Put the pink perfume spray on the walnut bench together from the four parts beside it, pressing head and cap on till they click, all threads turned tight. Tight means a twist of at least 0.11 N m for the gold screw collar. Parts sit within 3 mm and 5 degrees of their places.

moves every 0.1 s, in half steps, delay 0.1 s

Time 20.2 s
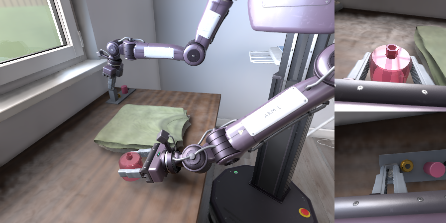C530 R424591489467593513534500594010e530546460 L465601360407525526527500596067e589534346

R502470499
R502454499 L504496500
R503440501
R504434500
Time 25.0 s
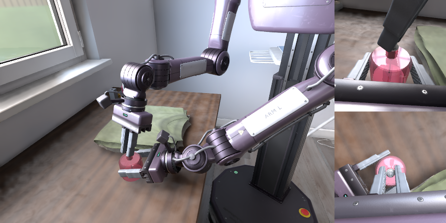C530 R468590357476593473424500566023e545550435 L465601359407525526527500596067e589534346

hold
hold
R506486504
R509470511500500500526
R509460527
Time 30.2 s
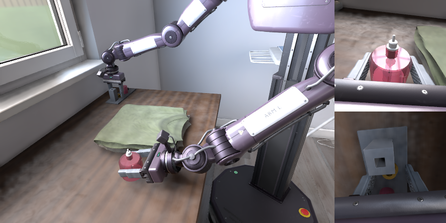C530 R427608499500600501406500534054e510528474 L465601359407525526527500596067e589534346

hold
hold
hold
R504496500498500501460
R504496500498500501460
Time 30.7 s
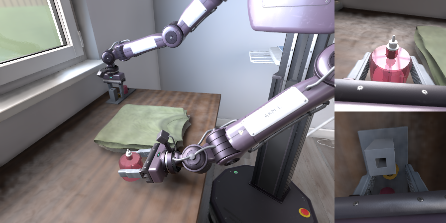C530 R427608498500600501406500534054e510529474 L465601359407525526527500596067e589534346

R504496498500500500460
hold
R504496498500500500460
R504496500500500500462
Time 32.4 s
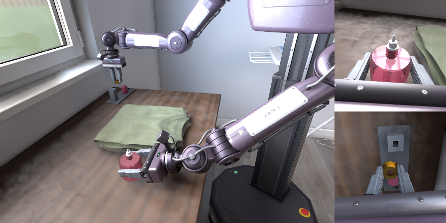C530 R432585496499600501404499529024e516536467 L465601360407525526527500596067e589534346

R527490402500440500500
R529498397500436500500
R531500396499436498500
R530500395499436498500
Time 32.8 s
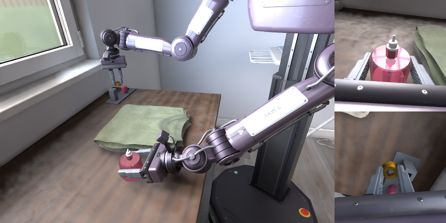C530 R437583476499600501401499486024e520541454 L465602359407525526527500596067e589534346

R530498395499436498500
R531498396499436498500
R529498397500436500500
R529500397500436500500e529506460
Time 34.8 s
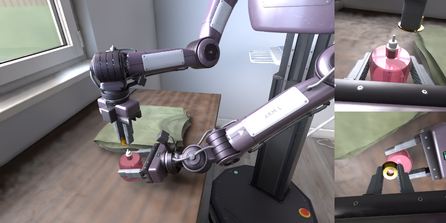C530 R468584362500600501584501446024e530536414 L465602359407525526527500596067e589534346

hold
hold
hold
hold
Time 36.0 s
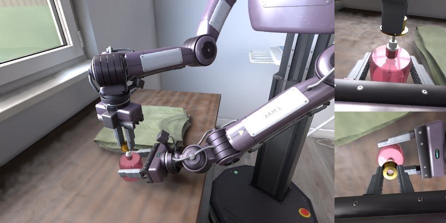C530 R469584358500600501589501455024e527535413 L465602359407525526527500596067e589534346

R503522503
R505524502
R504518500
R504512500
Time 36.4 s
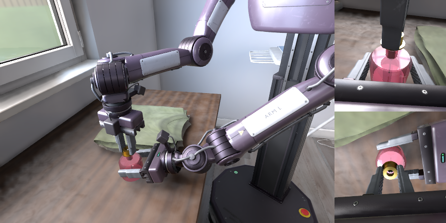C530 R469590358500600501589501455024e525535416 L465602359407525526527500596067e589534346

R504506500
hold
hold
hold
Re501502502
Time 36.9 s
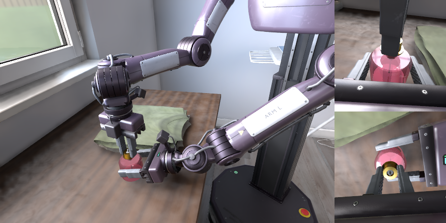C530 R469591358500600501589501455024e524535418 L465602359407525526527500596067e589534346

Re508508503
Re513510505
Re514512507
Re512510508
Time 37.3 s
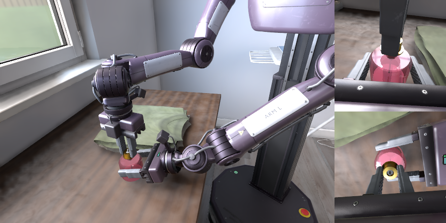C530 R469591358500600501589500455024e527537418 L465601359407525526527500596067e589534346

Re509508507
hold
R503500501e502504504
R503504501e497500503
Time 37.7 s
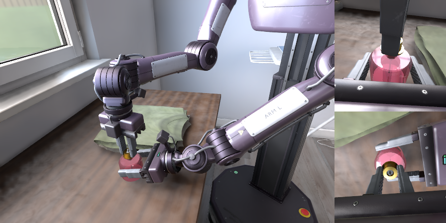C530 R469591358500600501589501455024e530540420 L465601359407525526527500596067e589534346

R504504500498512501500e491496499
R502502499498530501500
R503502501500560500500
R503502501500590500500
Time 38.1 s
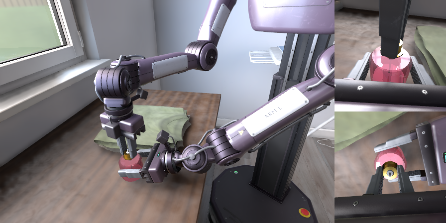C530 R469592358500600500584500445024e530540420 L465602359407525526527500596067e589534346

R503502501498604501500
R503502501498606501500
R503500501500606500500
R503500501500606500500
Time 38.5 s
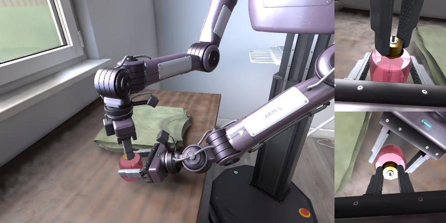C530 R469592358500600500526500403024e532542422 L465601359407525526527500596067e589534346

R503500501501606502500
R503500501501604502500
R503500501500604500500
R503500501500604500500
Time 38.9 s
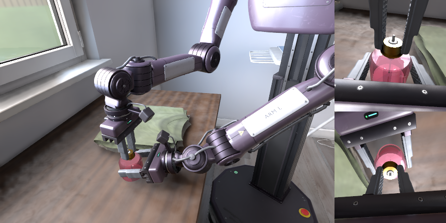C530 R469592358500600500448500415024e533543423 L465601359407525526527500596067e589534346

R503500501501604502500
R503500501501604502500
R503500501501606502500
R503500501500604500500
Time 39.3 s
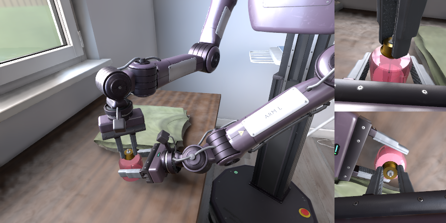C530 R469592358500600500402500479024e533542422 L465601359407525526527500596067e589534346

R503500501500604500500
R503500501501604502500e488482477
R503500501501604502500
R503500501500604500500
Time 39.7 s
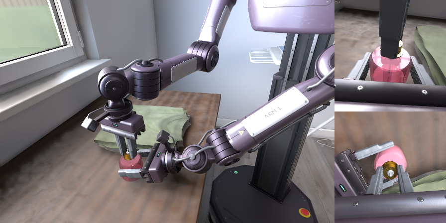C530 R469592358500600500417500556024e531540420 L465601360407525526527500596067e589534346

R503500501500604500500e490472459
R504498500501604502500
R504498500501604502500e496478469
R504498500500604500500e499488481
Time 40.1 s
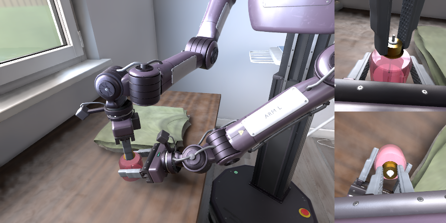C530 R469592358499600500483500599024e529536413 L465602360407525526527500596067e589534346

R504498500500604500500e500492489
R504498500500606500500e500496494
R503498501500606500500e500496494
R503498501500604500500e500496494
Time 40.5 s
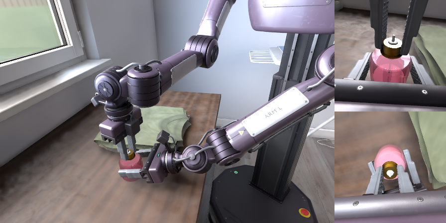C530 R469592358500600500559500581024e529535412 L465602359407525526527500596067e589534346

R503498501500604500500e502496495
R503498501500604500500e501494493
R503498501500606500500e501496493
R503498501501606502500e500498496
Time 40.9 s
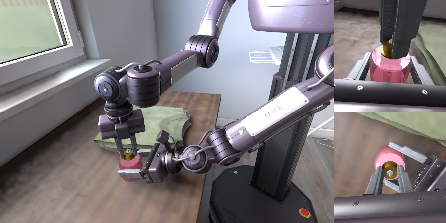C530 R469592358500600500599500513024e529535412 L465602359407525526527500596067e589533346

R503498501501604502500e501496493
R503498501500602500500e501496493
R503498501501568502500
R503498501501526502500
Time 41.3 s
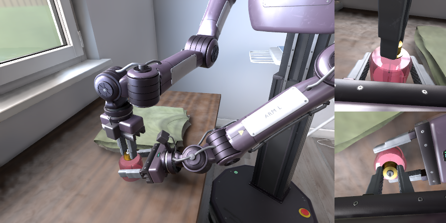C530 R469592358500600500579500438024e529535412 L465602359407525526527500596067e589533346

R503498501500506500500
hold
R503498501500500500515
hold
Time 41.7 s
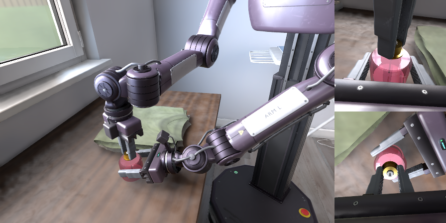C530 R469592358500600500571500429024e529534411 L465602359407525526527500596067e589533346

hold
hold
R503496501
R503496501497486503500
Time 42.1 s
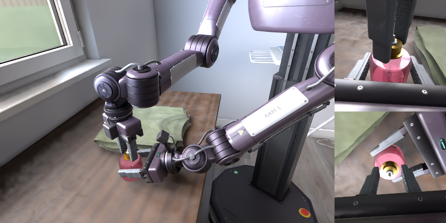C530 R469593358500600500571500429039e529534411 L465602359407525526527500596067e589533346

R503496501495470509500
R503496503497442508500
R503496501500414504500
R501498502503400503500
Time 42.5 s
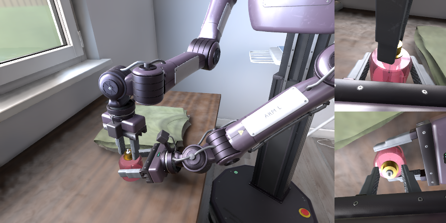C530 R469592358496600498590502457039e531538415 L465601359407525526527500596067e589534346

R503498501503398503500
R503498501503398503500
R503498503503398503500
R503498501503400501500
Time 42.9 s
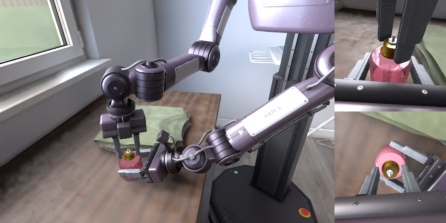C530 R469592358496600498594504534039e533541420 L465602359407525526527500596067e589534346

R503498501503400501500
R502498499503398503500
R503498501503398503500
R503498501503398503500
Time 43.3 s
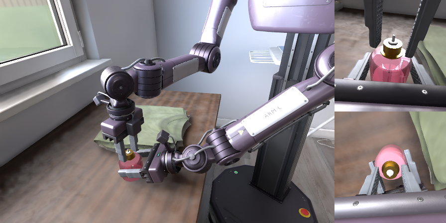C530 R469592358496600498542503591039e534543423 L465602359407525526527500596067e589533346

R503498501503398503500
R503498501503398503500
R503498501503398501500
R503498501503400501500
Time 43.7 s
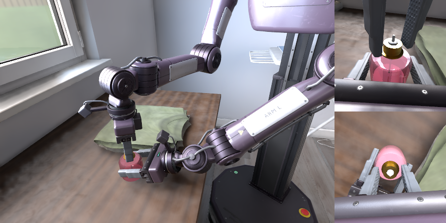C530 R469592358496600498465501594039e535544424 L465602359407525526527500596067e589533346

R504498498503400503500
R504498498503398503500
R503498501503398503500
R503498501503398503500
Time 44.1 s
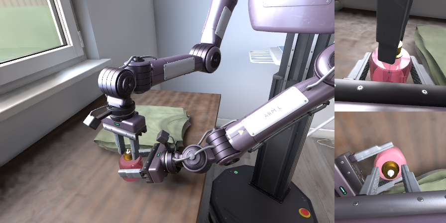C530 R469592358496600497409498542039e534543424 L465602359407525526527500596067e589533346

R503498501503398503500
R502496499503398503500
R502496499503398503500
R503498501503398503500e469480487
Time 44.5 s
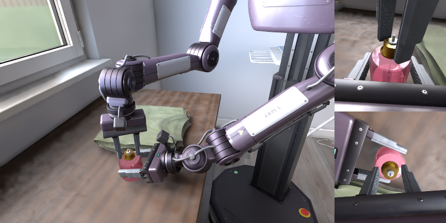C530 R469592358496600497406495465039e532542423 L465602359407525526527500596067e589533346

R503498501503398503500
R503498501505400502500
R504498500505400502500
R503496501503398501500e474482495
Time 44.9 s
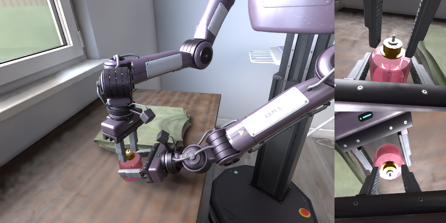C530 R469592358496600498459496409039e526539421 L465602359407525526527500596067e589534346

R503496501503398501500e487490499
R504498500503398503500e494496500
R504498500503398503500e491496499
R504498500503398503500e493496499
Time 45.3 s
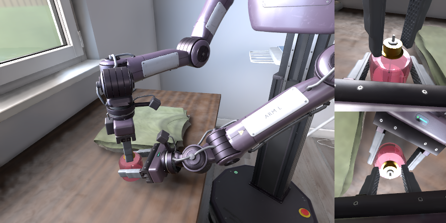C530 R469592358496600497536499407039e524537421 L465602359407525526527500596067e589534346

R503496501503400503500e497496499
R503496501504420500500
R504496500507448495500e485480485
R503496501507472495500
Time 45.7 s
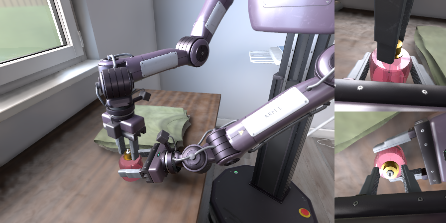C530 R469592358498600499585501448039e523536420 L465601359407525526527500596067e589534346

hold
hold
R505498502500502500461
hold
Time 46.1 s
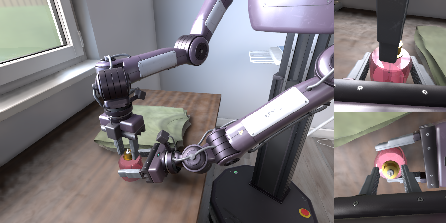C530 R469592358499600501589501455039e522534418 L465602359407525526527500596067e589534346

hold
hold
hold
hold
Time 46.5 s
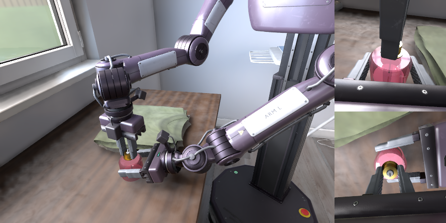C530 R469592358500600501589501455025e522534418 L465602359407525526527500596067e589534346

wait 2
Re500500500
Re509508501
Re514512503
Re515510505
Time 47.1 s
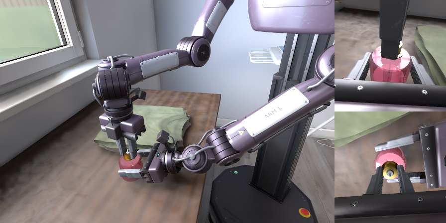C530 R469592358500600501589501455025e524536418 L465602359407525526527500596067e589534346

Re513510505
Re510508504
R503498501500514500500
R503500501500534500500
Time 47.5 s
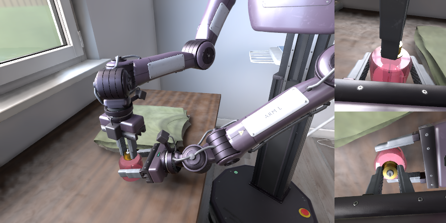C530 R469592358500600501588501453025e528539420 L465601359407525526527500596067e589534346

R503500501500564500500
R503500501500590500500
R503500501498602501500
R504500500499604503500
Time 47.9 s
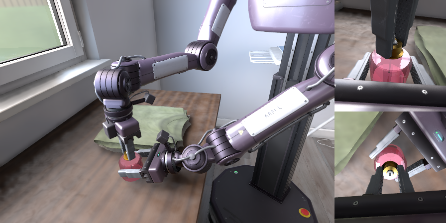C530 R469592358500600500551500414025e530540421 L465602359407525526527500596067e589534346

R504500500501604502500
R503500501500604500500
R503500501500606500500
R503500501501604502500
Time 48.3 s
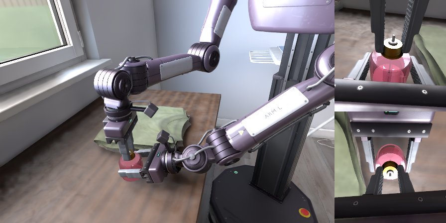C530 R469593358500600500473500404025e533542422 L465601359407525526527500596067e589534346

R503500501501604502500
R503498501500604500500
R503498501500604500500
R504498498501604502500
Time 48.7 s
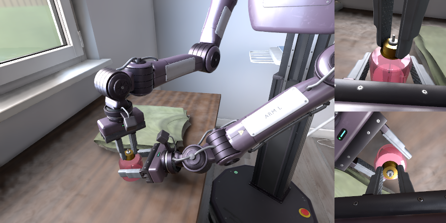C530 R469593358500600500412500453025e533543423 L465602360407525526527500596067e589534346

R504498498501604502500
R503498501501604502500
R503498501501604502500
R502498499501604502500e489486479
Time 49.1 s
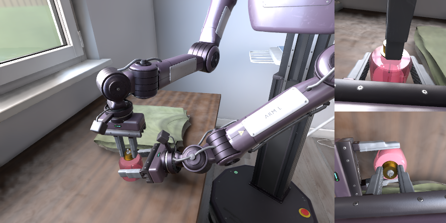C530 R469593358500600500405500531025e533542422 L465601359407525526527500596067e589534346

R502498499501604502500
R502498499501604502500e486472460
R502498499501604502500
R502498499501604502500
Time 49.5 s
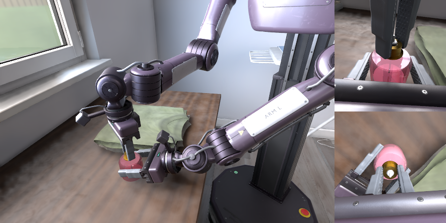C530 R469593358500600500456500590025e531539417 L465601359407525526526500596067e589534346

R503498501501604502500
R503498501501604502500e498482475
R503498501501604502500e500492489
R503498501500606500500e499494492
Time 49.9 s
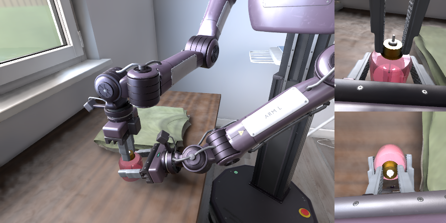C530 R469593358500600500534500594025e530535412 L465601359407525526527499596067e589534346

R503498501500606500500e499494492
R503496501500604500500e499494492
R503496501500604500500e500494494
R504496500500604500500e500496496
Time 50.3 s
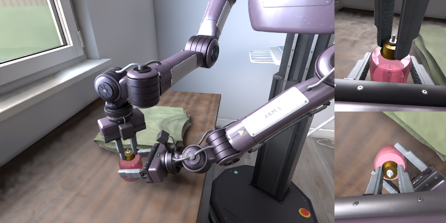C530 R469593358500600500592500540025e529535411 L465602359407525526527500596067e589534346

R504496500500604500500e500496494
R504496500500606500500e500496494
R503496501500606500500e498496496
R503496501500600500500e500496494
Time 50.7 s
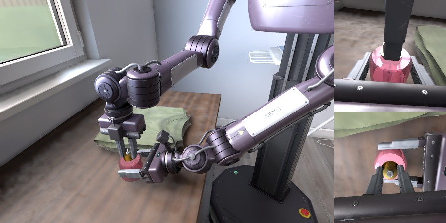C530 R469593358500600500592500462025e530535412 L465602359407525526527500596067e589534346

R503496501500566500500
hold
hold
R504496500501500502515
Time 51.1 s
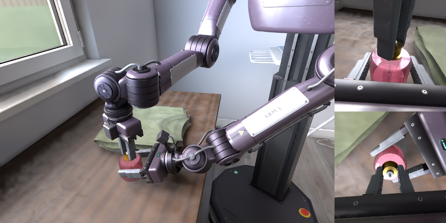C530 R469593358500600500571500429025e529534411 L465602359407525526527500596067e589534346

hold
R503496503500500500500
hold
R503496501
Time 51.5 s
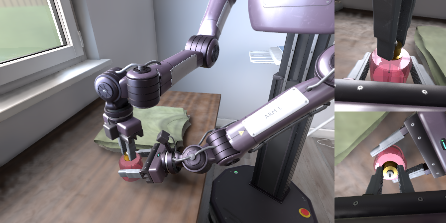C530 R469593358500600500571500429029e530535411 L465602359407525526527500596067e589534346

hold
R503498503500498500500
R503498503497486503500
R503496503495468509500
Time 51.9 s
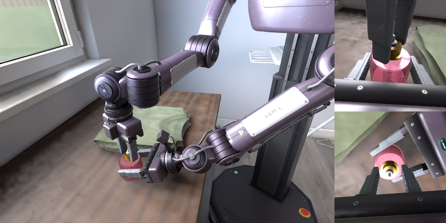C530 R469593358500600500572500431040e529534411 L465602360407525526527500596067e589534346

R503496501497440508500
R503498501502412504500
R501498502503400503500
R503498501503398503500
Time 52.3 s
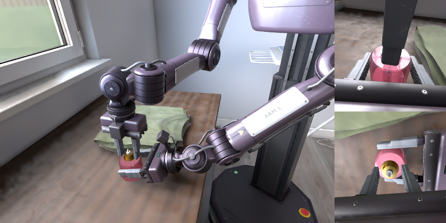C530 R469593358496600498597503477040e532539416 L465602359407525526527500596067e589534346

R503498501503398503500
R503498503503398503500
R503498501503398501500
R503498501503400501500
